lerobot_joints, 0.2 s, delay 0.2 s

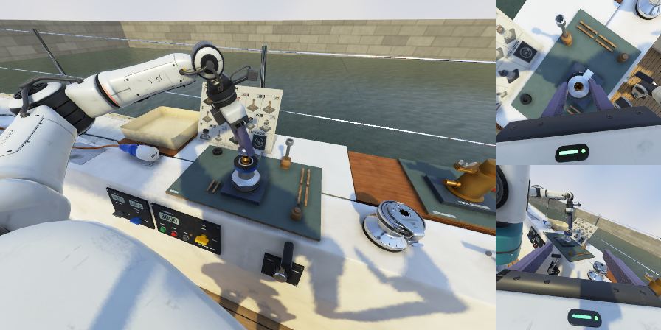R joints -33 30 69 129 -40 88 -64, 258 -301 275, 49 87 -7, 86 -46 21, 128. L joints 100 64 -85 104 -85 83 9, 509 291 194, 29 -18 -94, -52 -85 0, 54. Torso joints 306. Base. Head 33 40. Camera 141 46 494, 64 41 -65, 54 -84 0
{"right_j1.pos": -33.3, "right_j2.pos": 30.2, "right_j3.pos": 69.1, "right_j4.pos": 128.8, "right_j5.pos": -40.3, "right_j6.pos": 87.8, "right_j7.pos": -64.3, "right_grip.pos": 100, "left_j1.pos": 100.1, "left_j2.pos": 64.2, "left_j3.pos": -85.0, "left_j4.pos": 103.8, "left_j5.pos": -85.3, "left_j6.pos": 83.2, "left_j7.pos": 8.9, "left_grip.pos": 42, "t1.pos": 306.1, "forward.pos": 0.0, "left.pos": 0.0, "turn_left.pos": 0.0, "pan.pos": 32.9, "tilt.pos": 40.4}

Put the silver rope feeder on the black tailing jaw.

{"right_j1.pos": -33.3, "right_j2.pos": 30.2, "right_j3.pos": 69.1, "right_j4.pos": 128.8, "right_j5.pos": -40.3, "right_j6.pos": 87.8, "right_j7.pos": -64.3, "right_grip.pos": 100, "left_j1.pos": 98.2, "left_j2.pos": 64.7, "left_j3.pos": -85.7, "left_j4.pos": 105.2, "left_j5.pos": -87.3, "left_j6.pos": 81.2, "left_j7.pos": 11.1, "left_grip.pos": 39, "t1.pos": 306.2, "forward.pos": 0.0, "left.pos": 0.0, "turn_left.pos": 0.0, "pan.pos": 32.8, "tilt.pos": 40.4}
